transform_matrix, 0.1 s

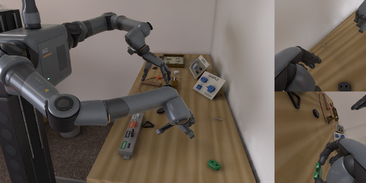R 698 -30 45, 47 25 -85, -28 95 12, 15, tips 17 24 107, 26 67 109, 6 44 67, -13 41 59. L 520 198 168, 0 0 -100, -100 0 0, 96, tips 17 13 122, 29 -106 123, 6 -107 125, -18 -107 121. Base. Camera 683 -889 592, -21 89 -40, 98 22 -2
right matrix: -0.836 -0.276 0.474 0.698 -0.175 0.953 0.246 -0.030 -0.520 0.123 -0.845 0.045; gripper: 0.015; thumb: 0.017 0.024 0.107; index: 0.026 0.067 0.109; middle: 0.006 0.044 0.067; ring: -0.013 0.041 0.059
left matrix: 0.000 -1.000 -0.001 0.520 -1.000 0.000 0.000 0.198 0.000 0.001 -1.000 0.168; gripper: 0.096; thumb: 0.017 0.013 0.122; index: 0.029 -0.106 0.123; middle: 0.006 -0.107 0.125; ring: -0.018 -0.107 0.121
base: 0.000 0.000 0.000

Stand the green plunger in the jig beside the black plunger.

right matrix: -0.905 -0.235 0.356 0.675 -0.174 0.965 0.194 -0.039 -0.389 0.114 -0.914 0.072; gripper: 0.013; thumb: 0.017 0.025 0.107; index: 0.026 0.064 0.108; middle: 0.006 0.044 0.068; ring: -0.013 0.041 0.060
left matrix: 0.000 -1.000 0.000 0.520 -1.000 0.000 0.000 0.198 0.000 0.000 -1.000 0.168
base: 0.000 0.000 0.001
